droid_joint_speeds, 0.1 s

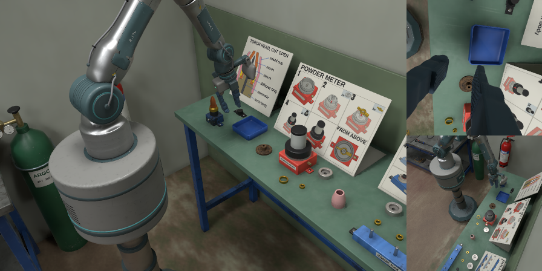R joints 1 40 114 -6 13 111, 577 -12 182, 22 -3 -98, 94 -27 22, 39. Torso joints 411. Camera -317 -992 1006, 48 65 -59, 76 -64 -11

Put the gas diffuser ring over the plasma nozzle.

[0.45, -0.09, 0.32, -0.16, -0.59, -1.27, 0.48, 0.000]
